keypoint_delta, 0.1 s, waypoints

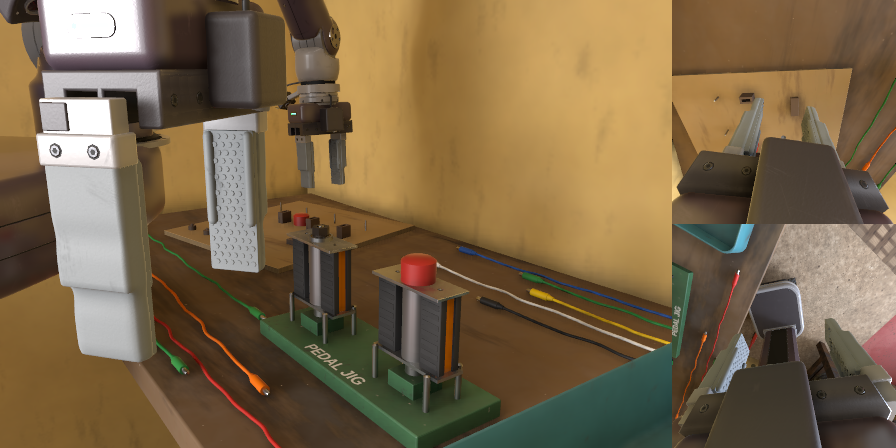R -69 93 257, 0 100 0, -29 0 -96, 94. L -23 176 968, 4 100 -7, -84 0 -55, 48. Base. Camera 304, 0 25 97, 100 1 0

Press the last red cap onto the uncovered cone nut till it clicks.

R500500499 L463540634494500512494500512 B500500500
